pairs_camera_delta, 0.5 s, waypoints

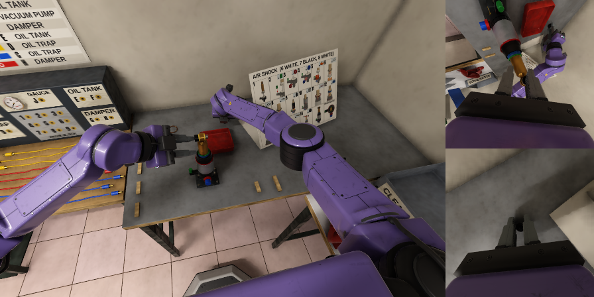R 10 -140 894, 3 12 99, 100 5 -4, 19. L -93 -6 541, 62 -2 78, -17 -98 11, 28. Base. Camera 651, 0 -60 -80

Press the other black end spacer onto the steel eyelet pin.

R: position x=-18 y=-19 z=-79 rotation rx=-0.9 ry=-7.5 rz=+9.5 grip=-8 | L: position x=+2 y=+0 z=+0 rotation rx=+0.0 ry=+0.1 rz=+0.1 grip=+1 | base forward=+0 left=+0 turn_left=+0.0
